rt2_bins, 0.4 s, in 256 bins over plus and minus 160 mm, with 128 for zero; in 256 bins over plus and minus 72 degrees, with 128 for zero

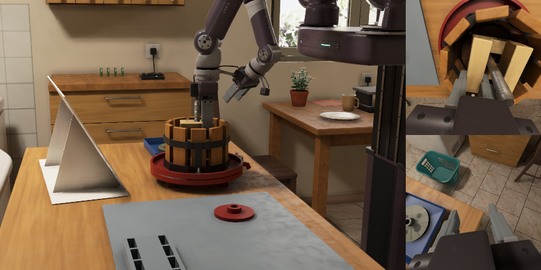R 248 -457 163, 40 -56 -73, -82 -58 0, 54. L 449 -7 163, 0 0 -100, -17 -99 0, 25. Base. Camera 782 1371 465, -22 -95 -23, -97 23 1

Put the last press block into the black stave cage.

0 128 128 128 128 128 128 107 127 128 123 128 129 128 255 128 128 128
